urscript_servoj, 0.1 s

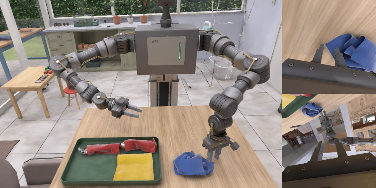R joints 70 64 -112 122 13 13 -115, 442 -151 200, 29 94 -17, -94 31 11, 34. L joints 86 21 -113 79 -64 0 -6, 572 202 35, 1 -2 -100, 43 -90 2, 31. Torso joints 728. Base. Camera 1267 -65 756, -88 -7 -48, -6 100 -4
servoj([1.2290, 1.1142, -1.9609, 2.1358, 0.2235, 0.2309, -2.0088]) # right
rq_move(175) # right
servoj([1.5028, 0.3704, -1.9673, 1.3865, -1.1248, 0.0081, -0.0971]) # left
rq_move(183) # left
set_torso([0.728])
set_base([0.000, 0.000, 0.0000])

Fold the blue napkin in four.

servoj([1.1693, 1.0881, -1.9572, 2.0810, 0.3009, 0.3755, -2.1040]) # right
